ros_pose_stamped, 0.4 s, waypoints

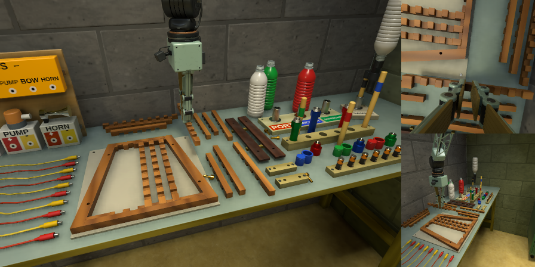R 866 -504 83, 1 0 -100, 100 -1 1, 14. Base. Camera 152 -356 429, 84 -23 -50, -27 -96 -2
pose: {position: {x: 0.8660, y: -0.5037, z: 0.0830}, orientation: {x: 0.711, y: 0.703, z: 0.006, w: 0.004}}
gripper: {position: 0.0139}
base: {forward: 0.0000, left: 0.0000, turn_left: 0.000}

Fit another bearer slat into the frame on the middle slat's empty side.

pose: {position: {x: 0.7571, y: -0.3799, z: 0.0855}, orientation: {x: 0.708, y: 0.705, z: 0.018, w: -0.017}}
gripper: {position: 0.0002}
base: {forward: 0.0000, left: -0.0001, turn_left: -0.001}
